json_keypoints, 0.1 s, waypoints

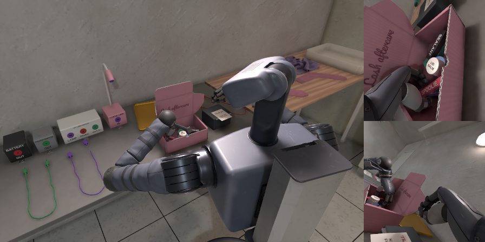R 609 -100 949, 25 78 -57, 18 55 82, 0, tips 15 42 124, 23 49 125, 6 49 125, -10 40 65, -22 39 59. L 542 169 824, 16 27 -95, -83 56 2, 38, tips 14 -20 125, 24 -74 126, 6 -73 126, -10 -40 66, -21 -39 60. Base. Camera -374 340 1588, 78 -21 -58, -28 -96 -2
{"right": {"points": [578.5, -193.7, 1018.3, 606.8, -105.7, 941.1, 610.3, -94.7, 957.5], "thumb": [15.0, 41.9, 123.8], "index": [23.4, 49.4, 124.8], "middle": [6.1, 49.2, 124.7], "ring": [-9.9, 40.3, 64.8], "little": [-21.5, 39.5, 58.9]}, "left": {"points": [522.2, 136.1, 938.2, 517.5, 184.8, 824.8, 565.8, 152.2, 823.8], "thumb": [14.5, -20.2, 124.6], "index": [24.0, -73.7, 126.1], "middle": [5.8, -73.3, 125.8], "ring": [-9.7, -39.9, 65.6], "little": [-21.0, -39.3, 59.8]}, "base": [0.0, 0.0, 0.000]}

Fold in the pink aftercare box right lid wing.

{"right": {"points": [622.4, -180.2, 1017.3, 651.2, -93.3, 938.9, 654.9, -82.2, 955.1], "thumb": [15.1, 44.4, 123.6], "index": [23.0, 47.5, 124.4], "middle": [6.1, 47.4, 124.3], "ring": [-9.8, 40.1, 60.5], "little": [-20.6, 39.5, 55.1]}, "left": {"points": [513.6, 141.6, 934.4, 514.5, 185.2, 818.8, 564.0, 154.8, 822.4], "thumb": [14.6, -20.3, 124.6], "index": [23.9, -73.8, 126.0], "middle": [5.8, -74.2, 125.7], "ring": [-9.8, -40.0, 64.7], "little": [-20.7, -39.3, 59.9]}}
